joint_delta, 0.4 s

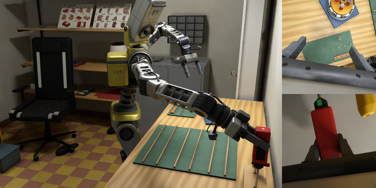R joints 116 93 -115 37 -47 41 -53, 364 -848 233, 80 -37 -47, 42 91 0, 42. L joints 125 43 -113 125 -80 54 -153, 393 74 223, 27 -35 -90, -79 -61 0, 110. Torso joints 468. Base. Camera -70 -1602 640, 8 95 -30, 100 -9 -1

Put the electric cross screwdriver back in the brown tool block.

R447484382484742449376483 L500501500501500500500500 B500500500
